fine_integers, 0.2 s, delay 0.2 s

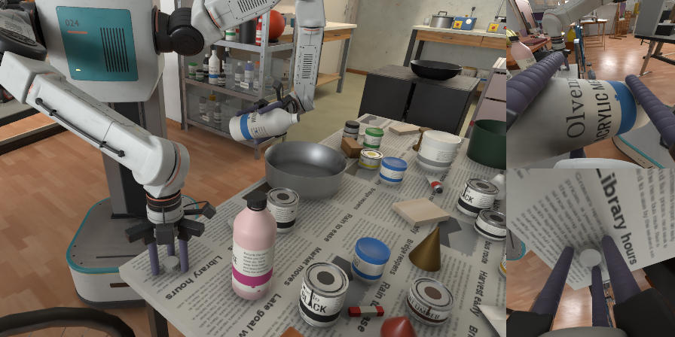R 613 224 642, 0 0 -100, 44 90 0, 52. L 219 438 814, 61 -79 -10, -77 -62 17, 107. Camera 1130 317 1157, -87 12 -48, 12 99 5
61288,22447,64207,7025,30592,-21,5189,21942,43847,81379,17990,-6918,14887,10726

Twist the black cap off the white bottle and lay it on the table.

61215,22415,64675,7020,30601,-10,5207,19803,45657,81972,18043,-5814,14350,9798
